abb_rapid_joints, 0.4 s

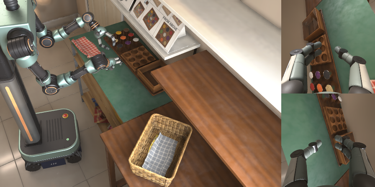R joints 10 -4 109 29 -85 -5, 562 -92 174, 49 53 -69, 81 1 59, 34, tips 0 -26 146, 12 25 147, -12 25 147. L joints 9 -4 110 29 -84 -5, 561 100 172, 50 -53 -68, -81 -1 -59, 34, tips 0 26 146, 12 -25 146, -12 -25 147. Torso joints 750. Base. Camera 348 -1449 1484, 18 63 -76, 97 -24 3
T_ROB_R: MoveAbsJ [9.8,-4.1,109.1,28.7,-84.9,-5.2], vmax, fine, tool0;
T_ROB_R: g_MoveTo 33.7;
T_ROB_R: Set_thumb [0.0,-25.8,145.6];
T_ROB_R: Set_index [11.5,24.8,146.8];
T_ROB_R: Set_middle [-11.5,25.1,146.7];
T_ROB_L: MoveAbsJ [9.1,-4.0,109.6,28.6,-84.2,-5.0], vmax, fine, tool0;
T_ROB_L: g_MoveTo 33.8;
T_ROB_L: Set_thumb [0.0,26.0,145.6];
T_ROB_L: Set_index [11.5,-24.8,146.4];
T_ROB_L: Set_middle [-11.5,-25.0,146.6];
Set_torso [749.6];
Set_base [0.0,0.0,0.0];

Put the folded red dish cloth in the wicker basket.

T_ROB_R: MoveAbsJ [9.9,-3.7,108.8,29.2,-84.6,-5.1], vmax, fine, tool0;
T_ROB_R: g_MoveTo 33.8;
T_ROB_R: Set_thumb [0.0,-25.9,145.6];
T_ROB_R: Set_index [11.5,24.7,146.7];
T_ROB_R: Set_middle [-11.5,24.5,146.4];
T_ROB_L: MoveAbsJ [9.3,-4.4,109.3,28.1,-84.2,-5.2], vmax, fine, tool0;
T_ROB_L: g_MoveTo 33.9;
T_ROB_L: Set_thumb [0.0,25.3,145.7];
T_ROB_L: Set_index [11.5,-24.4,146.5];
T_ROB_L: Set_middle [-11.5,-25.1,146.6];
Set_base [-85.3,62.5,11.7];
